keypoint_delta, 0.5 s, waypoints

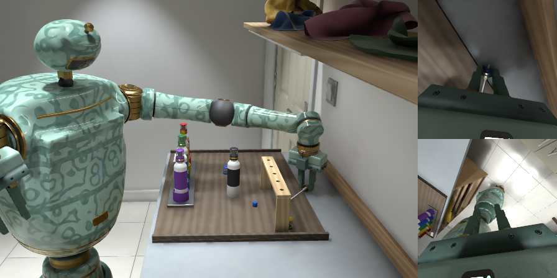R -352 356 603, 17 96 20, -63 26 -73, 32. L 315 546 1132, 6 99 9, 76 1 -65, 24. Base. Camera 570, 0 32 95, 100 0 0

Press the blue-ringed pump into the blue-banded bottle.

R500500500 L487404495518493517568493497 B500500500
